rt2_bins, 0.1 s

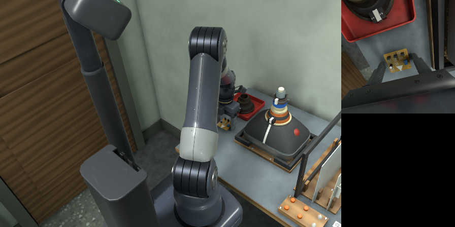R 445 206 21, -1 0 -100, 0 -100 0, 70. Camera -309 -427 960, 45 60 -66, 72 -69 -13

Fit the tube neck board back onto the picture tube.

0 128 128 126 128 128 128 93
